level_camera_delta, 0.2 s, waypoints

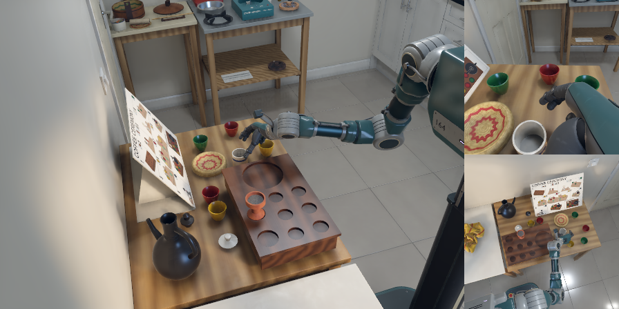R -9 900 1168, -63 78 -6, -8 1 100, 88, tips 15 -5 124, 23 98 125, 6 98 125, -10 40 66, -21 39 60. Base. Camera 1836, -4 63 78, 100 6 0

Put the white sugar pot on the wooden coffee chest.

R498506500500500500499t500502500i500498500m500498500l500500499 B500500500
